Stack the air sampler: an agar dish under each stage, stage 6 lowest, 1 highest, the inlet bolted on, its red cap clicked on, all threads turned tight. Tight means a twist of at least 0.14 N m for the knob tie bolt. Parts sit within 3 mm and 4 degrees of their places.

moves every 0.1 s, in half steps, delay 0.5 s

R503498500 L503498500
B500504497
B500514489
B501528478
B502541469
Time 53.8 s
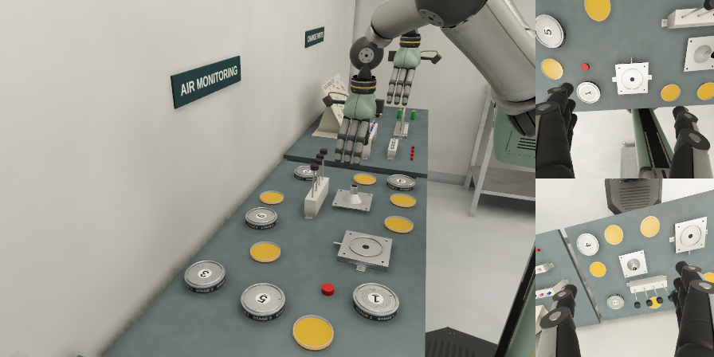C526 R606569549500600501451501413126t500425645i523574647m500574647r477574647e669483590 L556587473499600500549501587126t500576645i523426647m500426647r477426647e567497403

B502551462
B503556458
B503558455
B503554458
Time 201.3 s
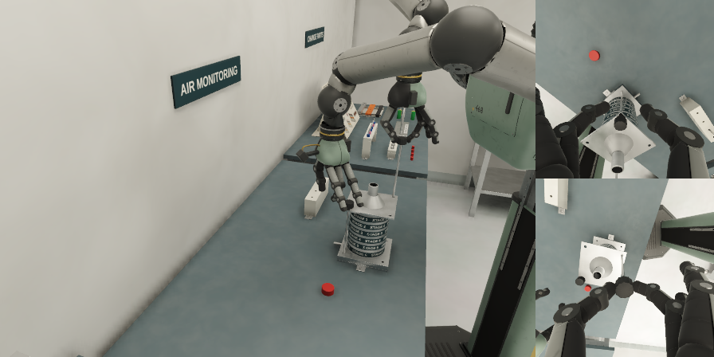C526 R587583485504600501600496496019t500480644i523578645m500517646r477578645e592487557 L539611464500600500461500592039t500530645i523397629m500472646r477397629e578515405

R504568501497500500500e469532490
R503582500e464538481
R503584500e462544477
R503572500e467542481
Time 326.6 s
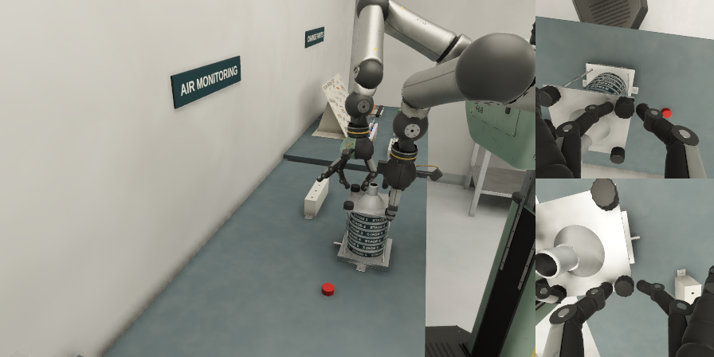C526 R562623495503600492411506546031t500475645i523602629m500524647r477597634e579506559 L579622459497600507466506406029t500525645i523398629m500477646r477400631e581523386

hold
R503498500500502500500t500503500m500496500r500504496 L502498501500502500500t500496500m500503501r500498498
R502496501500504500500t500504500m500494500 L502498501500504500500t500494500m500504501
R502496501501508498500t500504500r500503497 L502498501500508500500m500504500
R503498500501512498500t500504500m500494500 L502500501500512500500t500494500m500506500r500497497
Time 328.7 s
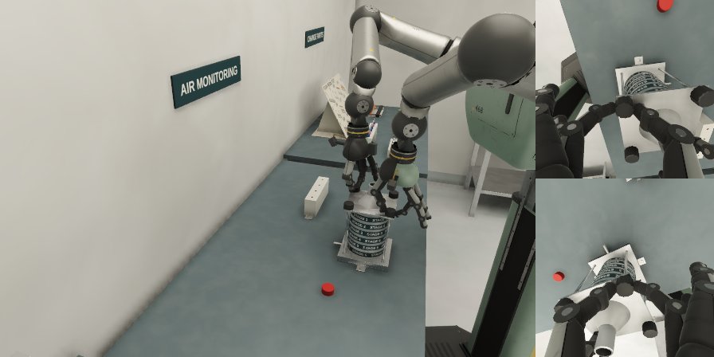C526 R562623496503600493574503567019t500480644i523586641m500517646r477584642e576516565 L580623460498600507423494564020t500519645i523413640m500482646r477413641e582517389

R500498500502556494500 L497496503501556506500
hold
L497496503502502501500
R501496498500500500500t500513496i500499500m500473487
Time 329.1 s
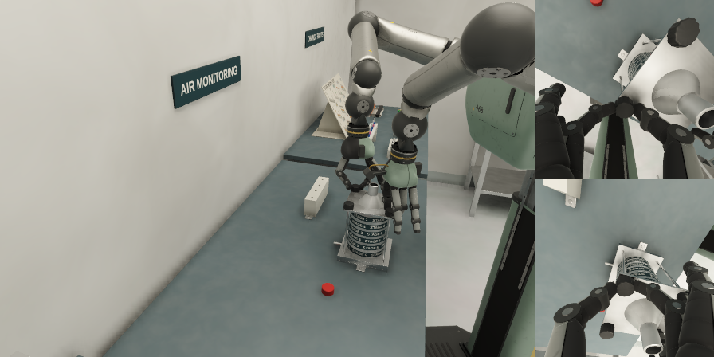C526 R562623496502600493600497492019t500481644i523581644m500518647r477579645e575520567 L580623459497600507495493600020t500520645i523418643m500482646r477412640e582514390

hold
hold
R501498498499494502500t500510497m500479491 L497496503502494501500t500487495i500501500m500518493
R501498498499486502500t500503499m500493498e501492496 L497496503503488500500t500496498m500507498e503496500
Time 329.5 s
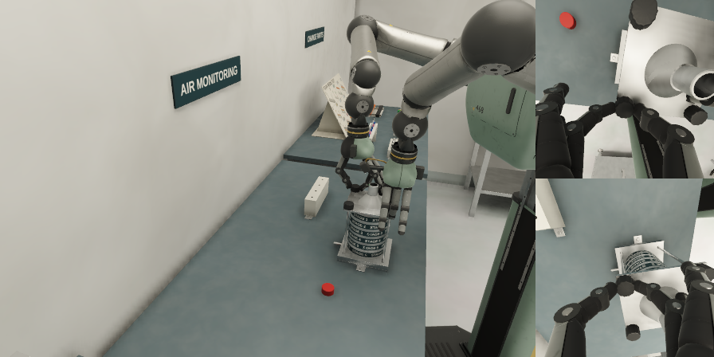C526 R562623496503600493591495459019t500482643i523579645m500518647r477578645e575523568 L580623459497600506529495596020t500520645i523421645m500482646r477412640e583512391

R500498500499470502500t500499500m500501500 L497496503503470500500t500501500i500499500m500500501
R501498498497450503500 L499498502503450497500i500499500m500499500
R501498498498422506500t500499500 L500498500503422493500t500501500
R503498500497400507500t500499500m500500499e503480490 L502500501503398493500t500501500m500500499
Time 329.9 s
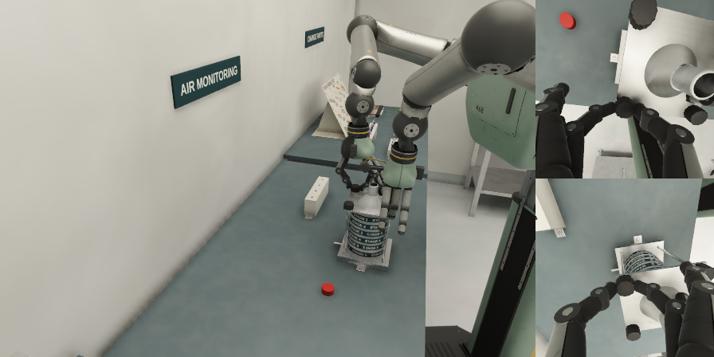C526 R562623496502600493591495459019t500481644i523578645m500518647r477578645e575523567 L580623459497600506528495596020t500520645i523422645m500482646r477412640e583512391

R503498500497392507500t500497499m500501499 L504500501502390491500t500504500m500498499
R503498500495388509500t500497500m500502500 L506498499503390490500e498512496
R503500503497388510500t500498500m500502500 L502498501502388491500t500503500
R503498503497388510500i500503499r500503499e504478488 L503498500502386491500
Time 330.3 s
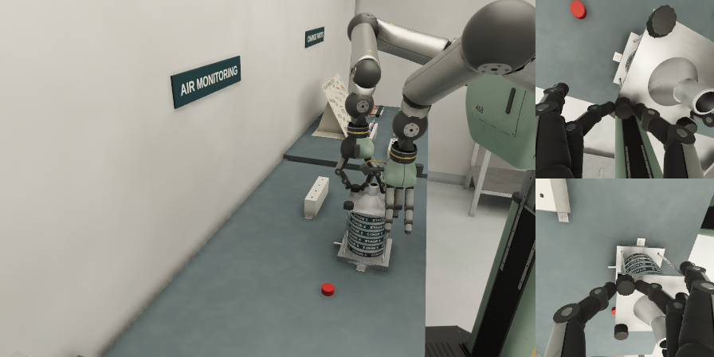C526 R562622495503600493600497495023t500480644i523578645m500521648r477578645e575521567 L579622459497600507492493599024t500521645i523421645m500479647r477412640e583513390

R503498500495388509500t500499501i500512493r500513493 L503500500502388491500t500501500i500491495r500495496
R501498498495388509500i500514492r500514492 L503500500503388493500i500486492m500500501r500491493e498514493
R503500500497388510500t500499501i500514492r500513492 L501500498502390491500i500483489r500492494
R503498500497390510500t500499500i500513492m500500499r500512492e505476484 L503498500503390490500i500487491m500499501
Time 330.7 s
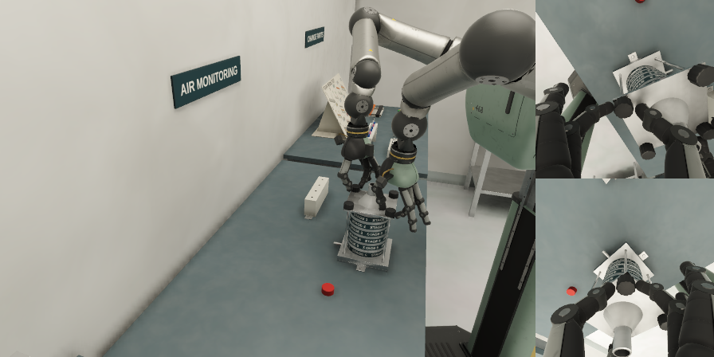C526 R562622495503600493571503570027t500478644i523578645m500523647r477578645e576516565 L579622460497600507421493561028t500524645i523421645m500478646r477412640e582516389

R503498500495388509500t500499500i500509493r500510492 L503498500503386490500i500489492r500489491
R503498500497390507500t500499500i500506495r500508494 L503498500502390491500i500492494e497510497
R503500500498396509500r500505496 L502500501502398491500r500493494
R502498501497414507500i500503498r500503497 L502498501502414494500
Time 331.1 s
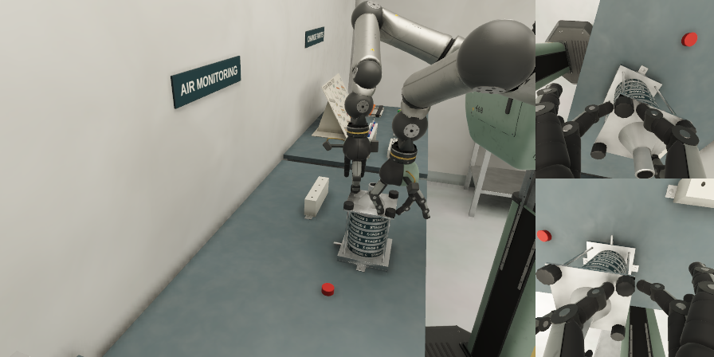C526 R562623495503600493507507600029t500477644i523589639m500524647r477589639e577513563 L579623459497600507400497493029t500525645i523412640m500477646r477409639e581519388

R502498501496446505500i500503497 L503498500501444496500r500498498
R502498501499480502500i500502498 Lr500497498
Rr500502498
Rr500502498 Lr500498498
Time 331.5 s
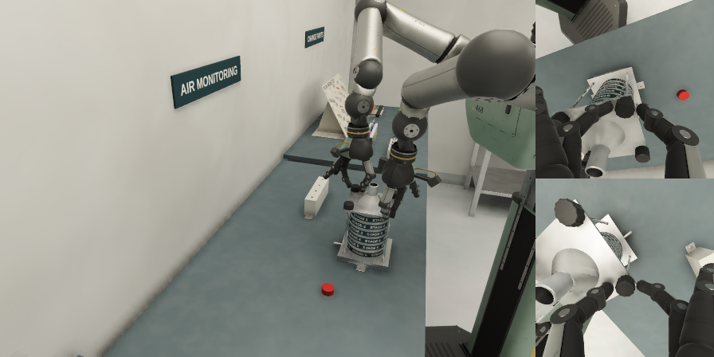C526 R562622495503600493431507572030t500476645i523598633m500523646r477600631e578508560 L579622460497600507437504422030t500525645i523398630m500477647r477400632e581522386

Rt500501500i500501499m500499500r500504496 Lt500498500m500502500
R503498500500502500500t500504500m500496500 L503500500500502500500t500494500m500505500
R503498500500504500500 L503500500500504500500
R503500500500508500500t500504500m500496500 L501500498499508502500t500494500m500505500
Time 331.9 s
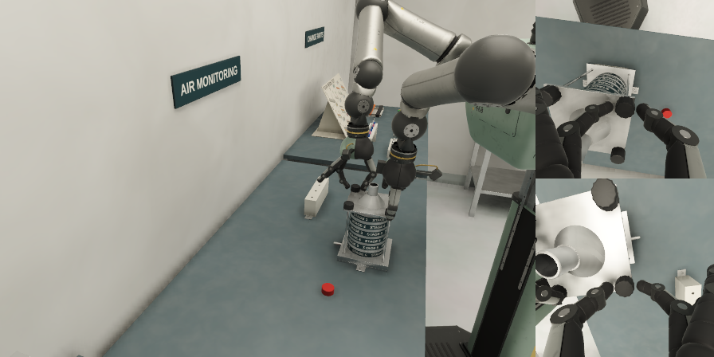C526 R562622495503600493411506546030t500476645i523602630m500524646r477598633e579506559 L579622460497600507466506406030t500525645i523397629m500477647r477399630e580523386

R503500500500512500500t500499500m500496500 L502498501500512503500t500499500m500501500
R503498500501526498500t500499500m500496500e500502497 L502498501500524503500t500494497i500501501m500511496r500502502e502492501
R502498501503542497500t500505498i500498501m500492497r500504497 L502500501499542504500t500487495i500504504m500520492r500506505
R502498501502572494500t500513496i500494505m500483493r500501499 L503500500498572506500t500482493i500507506m500527488
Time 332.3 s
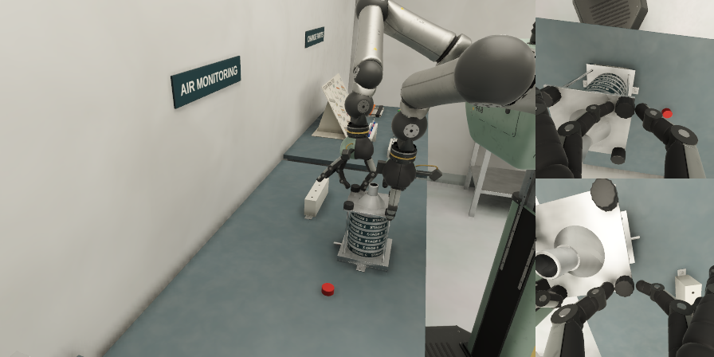C526 R562622495503600493412506547025t500478645i523602629m500521646r477598633e579506559 L579623459497600507465506407024t500522645i523397629m500480647r477397629e580523386

R503500500502598491500t500515495i500494505m500479491r500497503 L503498500497598507500t500484493i500508506r500506505
R503498500502608491500t500515495i500494505m500479491r500493505e492522509 L503498500498608509500t500483493i500507505r500506505e503486505
R503498500505608491500t500515494i500494505m500477490 L503496500498610509500i500506505r500506505
R503498500505610491500i500493505r500493505 L503496500497610510500i500507504r500507505
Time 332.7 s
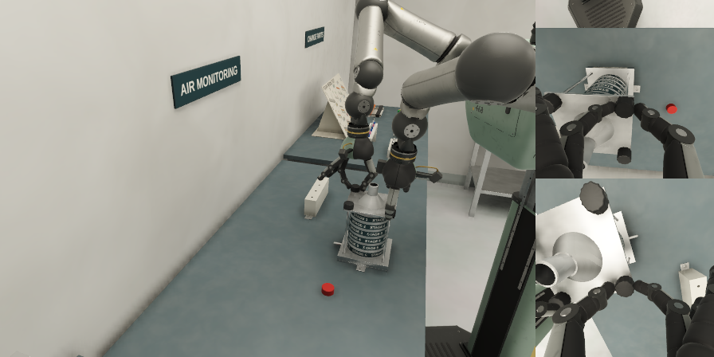C526 R562622495503600493423506563023t500478645i523602629m500519647r477598633e579507559 L579623459497600507448505415020t500520645i523398630m500481646r477399630e581522386

R503498500505614491500i500493504r500493504 L500496500497612510500i500507504
R503498500503614493500i500493504r500493504e495520509 L500496500498614512500i500507504e503484505
R501498498503610493500i500493504r500493504 L500496500498610512500i500507504r500503502
R501498498503610490500i500493504r500493504 L500496500498612512500i500507504r500504502
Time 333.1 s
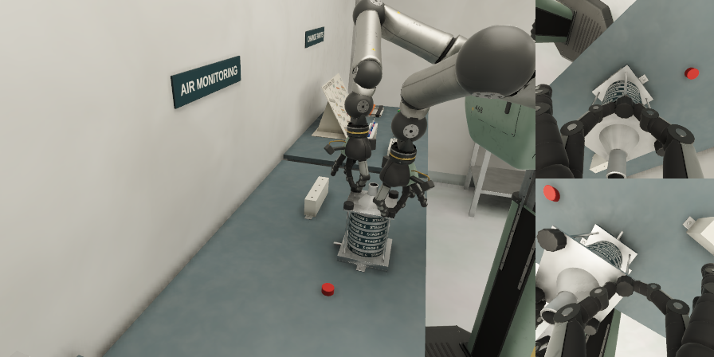C526 R562623495503600493488508599020t500480644i523595635m500518646r477594636e577511562 L579623460498600507403499475019t500519645i523407637m500482646r477406636e581520387

R501498498503610490500i500493504r500493504 L500496500498610512500e505486504
R501498498503612490500i500494503m500476489r500494503e496516505 L499496502498612512500
R501496498503612493500i500495503 L499496502498612512500i500502501r500504502
R501498498503606493500 L499496502500606510500
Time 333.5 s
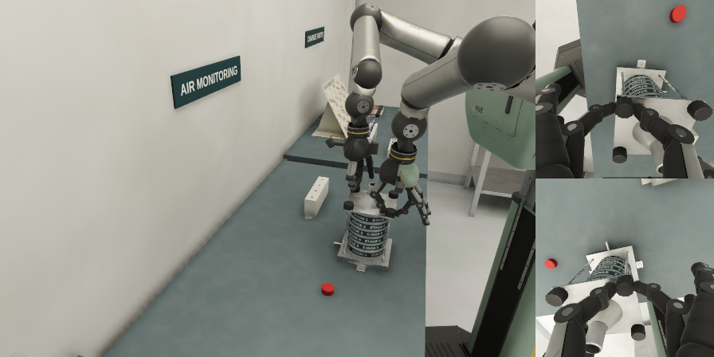C526 R562623495502600493559504581019t500481644i523588639m500518646r477587640e577515564 L580623459498600507412494547019t500519645i523414641m500482646r477411640e582518388

R501498498503592493500 L499496502498592509500r500504502e503488505
R501498498501554496500 L499496502501554506500
Li500501500r500503501
hold
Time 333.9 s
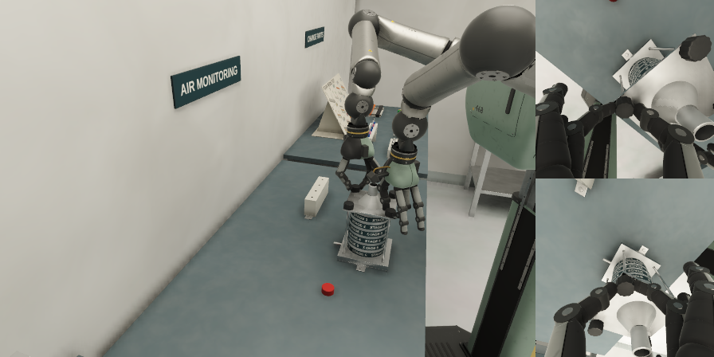C526 R562623496503600493600498502019t500481644i523580644m500518646r477579645e575520566 L580623459497600507485493599019t500519645i523420645m500482646r477415642e582514390

Li500501500r500503501
Rt500510497m500481492r500499500 Lt500487495m500519493
R501496498498496499500t500503499m500493498 L497496503502494501500t500496498m500507498r500499500
R501496498500488500500t500499500m500501500r500501500 L497496503502488501500t500501500m500500501
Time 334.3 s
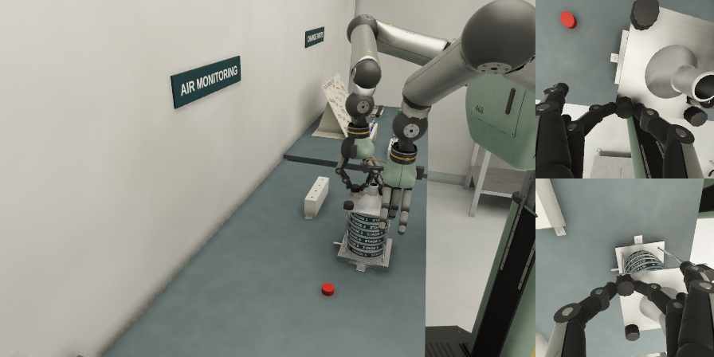C526 R562623496502600493591495459019t500482643i523578645m500519646r477579645e575523567 L580623459497600507529494595019t500519645i523421645m500482646r477419644e583512390

R501498498499470502500r500501500 L499496502501470498500i500499500m500499500
R501498498497450503500t500499500 L500498500504450495500t500501500
R503498500498424506500m500500499e502484494 L502500501503424493500t500501500m500500499e497510495
R503498500498400509500t500498500m500501500 L504500501502400491500t500503500m500498499
R503500500497392510500e503478490 L504498501502392491500m500498499
